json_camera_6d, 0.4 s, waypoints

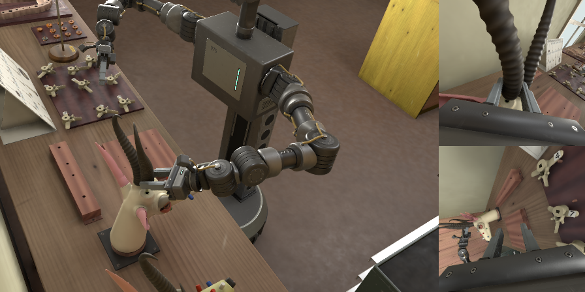R -452 -255 1615, 0 96 -27, -32 26 91, 37. L -192 89 1126, -95 3 30, 21 -65 73, 35. Base. Camera 1162, 13 -72 -68
{"right": {"position": [-0.452, -0.255, 1.615], "rotation": [-0.946, -0.085, -0.311, -0.323, 0.258, 0.911], "gripper": 0.037}, "left": {"position": [-0.192, 0.089, 1.126], "rotation": [-0.223, -0.760, -0.610, 0.211, -0.649, 0.731], "gripper": 0.035}, "base": [0.000, 0.000, 0.000]}

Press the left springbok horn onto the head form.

{"right": {"position": [-0.452, -0.255, 1.614], "rotation": [-0.948, -0.091, -0.306, -0.319, 0.257, 0.912], "gripper": 0.037}, "left": {"position": [-0.195, 0.103, 1.140], "rotation": [-0.230, -0.760, -0.608, 0.214, -0.649, 0.730], "gripper": 0.001}, "base": [0.000, 0.000, 0.000]}
